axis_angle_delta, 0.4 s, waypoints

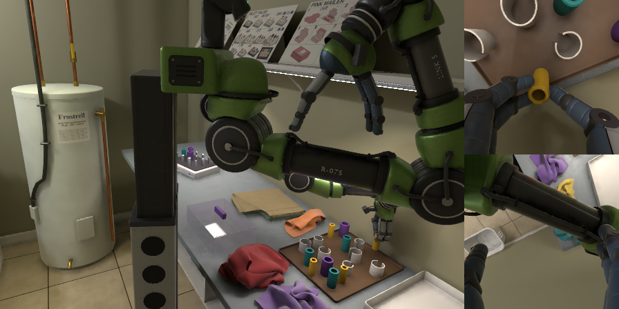R 233 -344 1479, 0 0 -100, 100 0 0, 126, tips 0 -75 146, 12 74 147, -12 74 147. L 707 91 945, 1 0 -100, 15 99 0, 15, tips 0 16 145, 12 -17 146, -12 -16 146. Base. Camera -27 -843 1590, 14 94 -32, 99 -14 5

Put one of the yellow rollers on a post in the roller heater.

right position: 0.0 0.0 0.0; rotation: -0.63 -0.77 0.05 0.1
left position: -3.8 6.5 7.1; rotation: 0.03 0.18 0.98 1.8; gripper: 0.0; thumb: 0.0 -0.7 -0.3; index: 0.0 0.8 -0.3; middle: 0.0 0.6 -0.2
base: 0.0 0.0 0.0
